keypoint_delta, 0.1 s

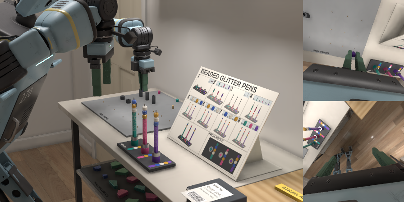R -132 320 1177, 0 100 0, -11 0 -99, 110. L -32 488 1755, 4 100 2, 48 0 -88, 12. Base. Camera 1454, 0 30 96, 100 0 0

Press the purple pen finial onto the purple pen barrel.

R500500500 L494486447493501509504501489
